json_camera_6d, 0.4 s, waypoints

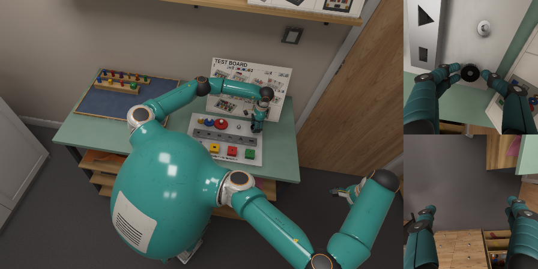R 488 271 843, -6 60 80, 17 -78 60, 126, tips 0 -75 146, 12 74 147, -12 74 147. L 281 -44 1273, -6 59 80, -8 -80 59, 38, tips 0 28 145, 12 -27 147, -12 -27 146. Base. Camera 1824, 5 -60 -80
{"right": {"position": [0.488, 0.271, 0.843], "rotation": [-0.983, -0.171, 0.060, 0.173, -0.784, 0.596], "gripper": 0.126, "thumb": [0.000, -0.075, 0.146], "index": [0.012, 0.074, 0.147], "middle": [-0.012, 0.074, 0.147]}, "left": {"position": [0.281, -0.044, 1.273], "rotation": [-0.995, 0.035, -0.095, -0.084, -0.805, 0.588], "gripper": 0.038, "thumb": [0.000, 0.028, 0.145], "index": [0.012, -0.027, 0.147], "middle": [-0.012, -0.027, 0.146]}, "base": [0.000, 0.000, 0.000]}

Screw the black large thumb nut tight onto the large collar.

{"right": {"position": [0.488, 0.271, 0.843], "rotation": [-0.983, -0.171, 0.060, 0.173, -0.784, 0.596], "gripper": 0.126, "thumb": [0.000, -0.075, 0.146], "index": [0.012, 0.074, 0.147], "middle": [-0.012, 0.074, 0.147]}, "left": {"position": [0.279, -0.045, 1.272], "rotation": [-0.616, 0.615, -0.493, -0.786, -0.524, 0.329], "gripper": 0.037, "thumb": [0.000, 0.028, 0.145], "index": [0.012, -0.027, 0.147], "middle": [-0.012, -0.026, 0.147]}, "base": [0.000, 0.000, 0.000]}
